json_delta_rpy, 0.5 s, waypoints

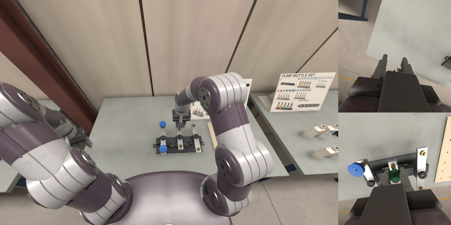R 419 -89 161, 0 -1 -100, 0 -100 1, 29. L 297 415 189, -1 0 -100, 30 -96 0, 40. Base. Camera 17 -1 784, 63 -3 -78, -5 -100 0

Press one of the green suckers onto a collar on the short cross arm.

{"right": {"position": {"x": -1.6, "y": 4.1, "z": -5.8}, "rotation": {"roll": 0.5, "pitch": 0.2, "yaw": 0.0}, "grip": 0.22}, "left": {"position": {"x": 0.2, "y": -0.7, "z": 0.2}}, "base": {"forward": -0.2, "left": 0.0, "turn_left": 0.0}}
